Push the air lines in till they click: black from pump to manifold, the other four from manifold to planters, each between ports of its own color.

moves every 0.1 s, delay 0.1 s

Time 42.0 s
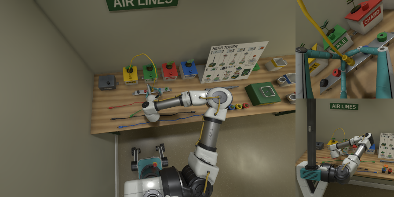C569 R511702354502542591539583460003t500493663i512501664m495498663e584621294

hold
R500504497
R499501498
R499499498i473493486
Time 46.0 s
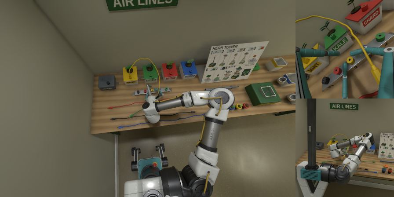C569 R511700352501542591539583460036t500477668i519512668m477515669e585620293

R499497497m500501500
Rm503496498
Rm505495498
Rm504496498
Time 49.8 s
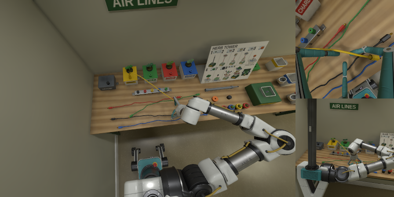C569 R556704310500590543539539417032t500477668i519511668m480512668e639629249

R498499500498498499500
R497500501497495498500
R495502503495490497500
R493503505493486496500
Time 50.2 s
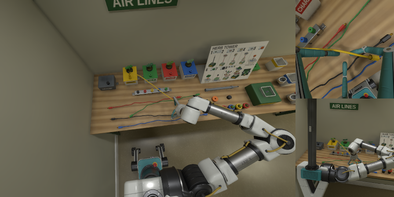C569 R556705310500591542540538417032t500477668i519511668m480512668e638629250

R491504506491483495500
R490505507490481494500
R490505508489480494500
R489505508489480494500
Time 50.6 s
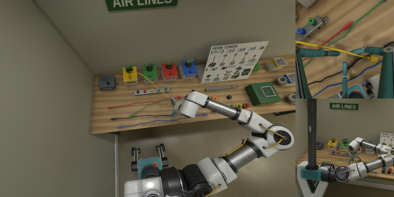C569 R553707312499595532557527423032t500477668i519511668m480512668e636628254

R489505507489480494500e485494521
R489505507490479494500e483493521
R489505507490479494500
R489505508489480494500
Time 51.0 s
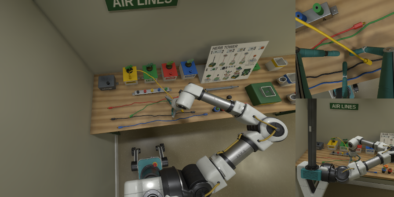C569 R551709313499598521573515434032t500477668i519511668m480512668e630625261

R490505508489480494500
R491505508489480495500
R495504508490480495500
R500503508490481495500
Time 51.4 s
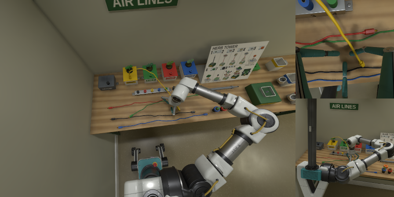C569 R547711316503600507589500454032t500477668i519511668m480512668e623623269

R506501509491482495500
R510500509492484495500
R510499508494488496500e492499507
R508499506496491497500
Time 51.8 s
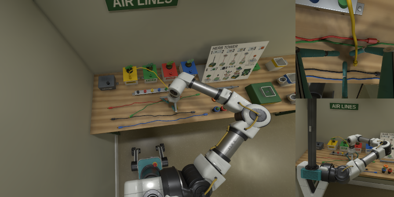C569 R549712318508600497596491475032t500477668i519511668m480512668e618624274

hold
R502498501499497499500
hold
hold
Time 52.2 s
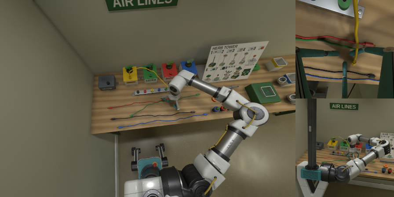C569 R552713320511599494598488483032t500477668i519511668m480512668e617623276

hold
hold
R500499499502500498500
R500499500504500496500
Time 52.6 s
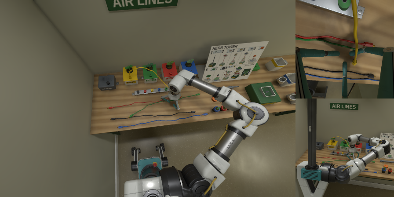C569 R552712320511599494598488483032t500477668i519511668m480512668e616623276

R500499500508500493500
R501498501512500491500
R501499501515500488500
R502499502516500487500
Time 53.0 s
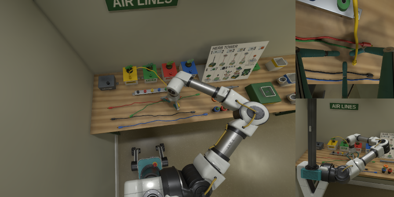C569 R553712321518598501597483482032t500477668i519511668m480512668e615621276

R501499502517500486500
R502500502517500486500
R502499503517500486500
R502499504515500487500e476488512
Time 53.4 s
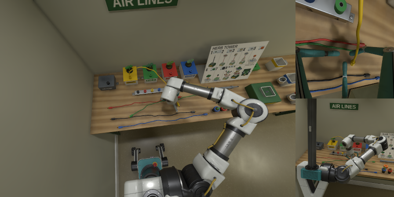C569 R554712323530594517594473479032t500477668i519511668m480512668e610617278

R504499505513500489500e481491510
R505499506509500492500e487495507
R506499506506500496500e495499503
R505499505503500498500
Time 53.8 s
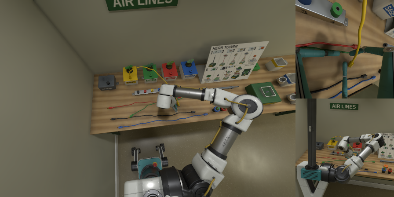C569 R557712326544584533589464473032t500477668i519511668m480512668e603613281

R503499503
hold
hold
hold
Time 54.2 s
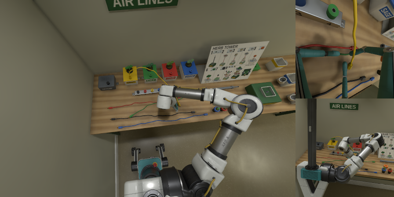C569 R558712327545582535589463472032t500477668i519511668m480512668e603612281

hold
hold
R499493499
R499487499
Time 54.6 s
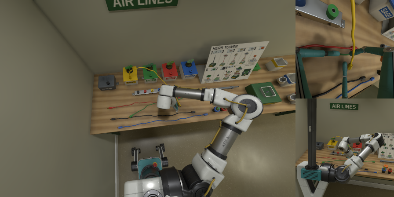C569 R559712327545582535589463472032t500477668i519511668m480512668e603612281

R499482499
R499482499
R499487499
hold
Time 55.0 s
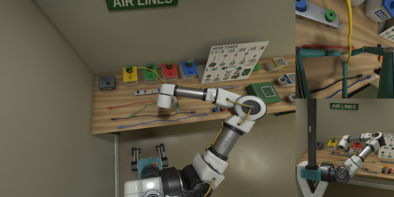C569 R558707327545582535589463472032t500477668i519511668m480512668e604611280

hold
hold
hold
hold
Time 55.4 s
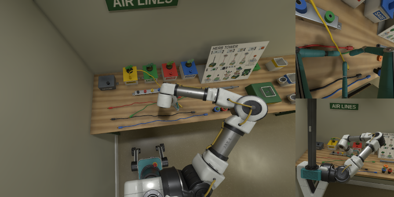C569 R558706327545582535589463472032t500477668i519511668m480512668e604610279

Rt500495500i505503500m496502500
Rt500489508i510506508m491505508
Rt500485523i514508523m487507523
Rt500491521i509505521m491505521
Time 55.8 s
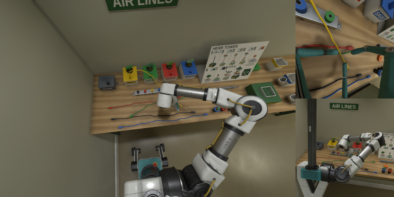C569 R558706327545582535589463472043t500472670i524514670m476514670e604610279

Rt500495512i504503513m495503513
Ri500500503
Rm500500501
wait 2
R501492498497503503500
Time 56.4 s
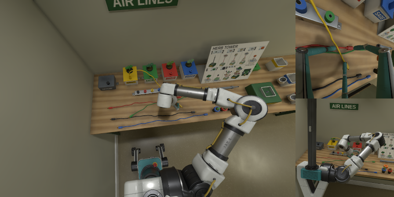C569 R558706327545582535589463472066t500460691i534520692m466520692e604610279

R502486498495505506500
R504480498493506509500
R504480498492506509500
R502485498494505507500
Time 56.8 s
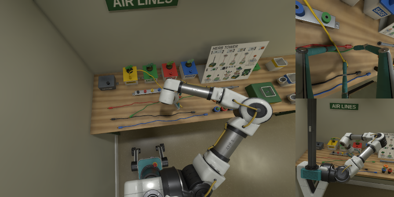C569 R559703327542586529589466470066t500460691i534520692m466520692e607610277

hold
hold
R499498499
hold
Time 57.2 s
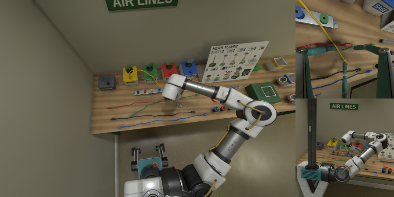C569 R559700326538590523590470468066t500460691i534520692m466520692e611611275

hold
R501499498499501501500t500506485i495497485m505497485
R503500496498502503500t500511476i490495476m510494476
R507501493496504505500t500511480i491495480m509495480
R510503491494505507500t500510491i492496490m508496490
